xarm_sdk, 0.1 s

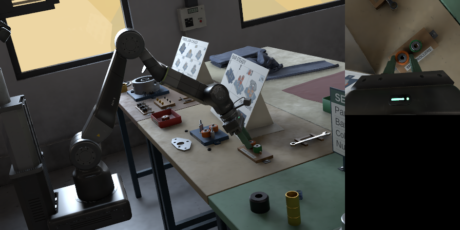R 655 -141 32, 39 -22 -90, -49 -87 0, 37. Base. Camera 116 -1507 697, 18 93 -33, 95 -25 -17
arm.set_servo_cartesian([655.4, -141.1, 31.9, -179.8, -26.3, -29.5])
arm.set_gripper_position(287)
base.move(0.0, 0.0, 0.0)

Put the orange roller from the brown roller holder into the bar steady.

arm.set_servo_cartesian([655.7, -140.7, 41.0, -179.8, -26.4, -29.6])
arm.set_gripper_position(213)
base.move(0.0, 0.1, 0.0)
